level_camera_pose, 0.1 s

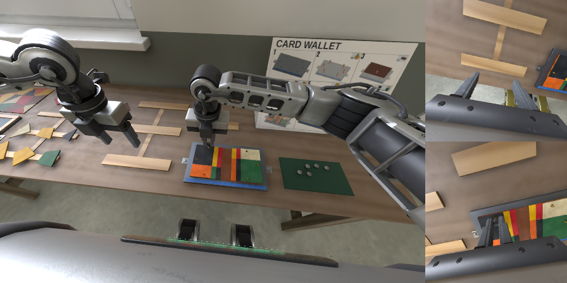R -13 379 274, 0 100 0, 99 0 -11, 13. L -248 311 227, -1 100 0, 99 1 -12, 72. Base. Head 5 54. Camera 433, 0 81 59, 100 0 0
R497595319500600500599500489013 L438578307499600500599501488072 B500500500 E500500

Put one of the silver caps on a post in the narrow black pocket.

R496597319500600500599500489000 E499500
